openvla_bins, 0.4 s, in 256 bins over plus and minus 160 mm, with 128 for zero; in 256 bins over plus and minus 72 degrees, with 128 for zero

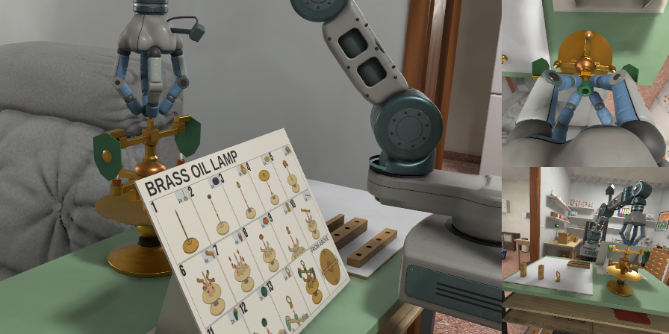R -179 -110 1135, -4 96 26, -96 3 -29, 26, tips 0 -22 157, 22 0 157, 0 23 158, -23 0 157. Base. Camera 498, 4 -96 -26

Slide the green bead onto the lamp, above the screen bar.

128 136 130 128 128 128 18 128 128 128 128 128 128 128 128 128 128 128 128 128 128 128
